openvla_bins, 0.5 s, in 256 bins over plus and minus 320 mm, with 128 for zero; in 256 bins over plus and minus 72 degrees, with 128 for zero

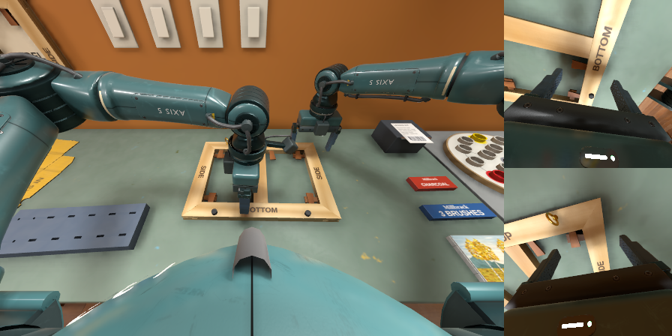R 193 -71 558, 0 68 74, 100 1 -2, 110. L -16 56 410, -5 68 73, -2 73 -68, 90. Base. Head 0 47. Camera 1218, 0 -68 -73

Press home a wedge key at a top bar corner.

128 130 132 128 128 128 255 128 127 127 128 128 128 210 128 128 128 128 128
